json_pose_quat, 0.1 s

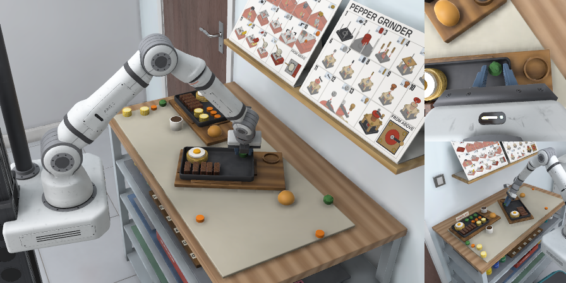R 658 127 905, 14 49 -86, 96 -28 0, 35. Base. Camera 180 -1333 1968, 20 81 -55, 97 -24 0
{"arm": {"position": [0.658, 0.127, 0.905], "rotation": [0.157, -0.772, -0.578, -0.211], "gripper": 0.035}, "base": [0.000, 0.000, 0.000]}

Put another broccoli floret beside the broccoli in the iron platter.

{"arm": {"position": [0.657, 0.125, 0.909]}, "base": [0.000, 0.000, 0.001]}
